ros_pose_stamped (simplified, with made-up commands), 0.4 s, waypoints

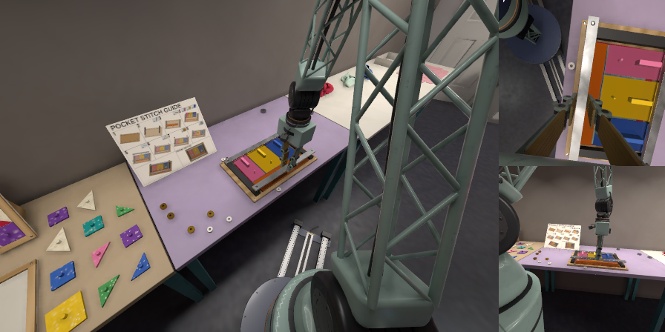R 578 -112 82, 0 0 -100, 91 42 0, 25. Base. Head -13 48. Camera 57 192 705, 66 -15 -74, -23 -97 0
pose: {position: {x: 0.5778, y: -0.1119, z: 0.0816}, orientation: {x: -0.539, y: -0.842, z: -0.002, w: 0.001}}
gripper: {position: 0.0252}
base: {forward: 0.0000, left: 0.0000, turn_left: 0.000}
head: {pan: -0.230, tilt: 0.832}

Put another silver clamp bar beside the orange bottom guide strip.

pose: {position: {x: 0.5776, y: -0.1120, z: 0.0716}, orientation: {x: -0.540, y: -0.842, z: -0.001, w: 0.001}}
gripper: {position: 0.0005}
